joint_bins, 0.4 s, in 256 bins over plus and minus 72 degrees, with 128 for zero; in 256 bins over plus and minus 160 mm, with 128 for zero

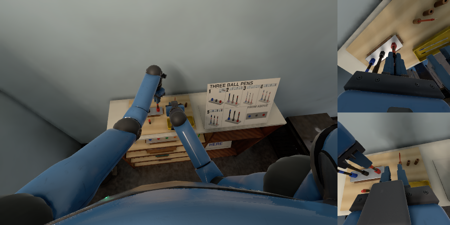R joints -21 -1 104 -21 -55 26, 582 -94 150, 79 -1 -61, -1 -100 0, 22. L joints -22 43 51 0 -95 153, 633 -5 139, 0 0 -100, -75 -66 0, 8. Torso joints 808. Base. Camera 98 -9 859, 52 -7 -85, -13 -99 0

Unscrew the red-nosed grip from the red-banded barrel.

128 128 128 128 128 128 60 128 128 128 128 128 141 64 128 128 128 128
